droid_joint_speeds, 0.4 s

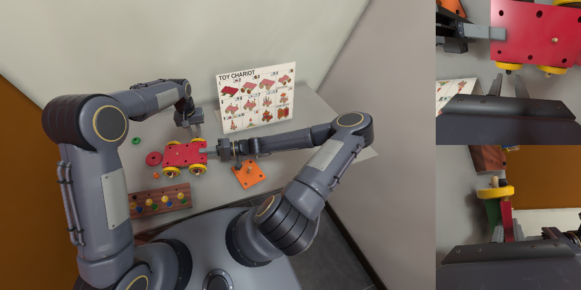R joints 57 59 44 120 49 33 -62, 414 -68 76, 25 96 -14, 4 14 99, 17. L joints -34 53 -8 73 -3 63 16, 505 -61 107, -6 -14 -99, 24 96 -15, 26. Torso joints 487. Base. Camera 42 -23 669, 54 -17 -82, -29 -96 0

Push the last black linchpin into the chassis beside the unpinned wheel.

[0.00, 0.00, 0.00, 0.00, 0.00, 0.00, 0.00, 0.93, 0.01, -0.44, -0.04, 0.38, -0.09, 0.06, -0.09, 0.72, 0.000, 0.000, 0.000, 0.000]
